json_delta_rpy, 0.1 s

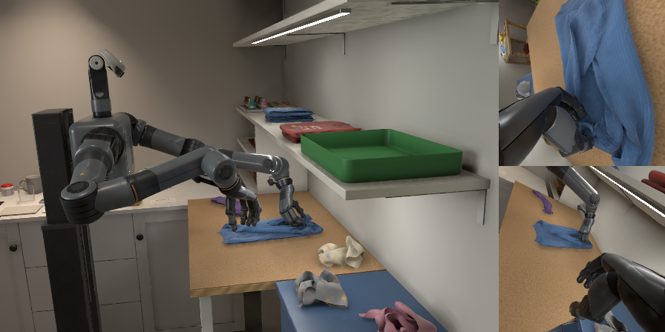R 469 -363 1002, -1 0 -100, 70 72 0, 37, tips 17 20 124, 26 73 125, 6 73 125, -15 73 121. L 740 -21 873, 67 -4 -74, 54 72 44, 35, tips 17 -21 123, 26 -72 125, 6 -72 125, -15 -72 121. Base. Camera 320 -1634 1463, 14 97 -22, 99 -15 -4

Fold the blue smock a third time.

{"left": {"position": {"x": -7.9, "y": 3.2, "z": 11.0}}}
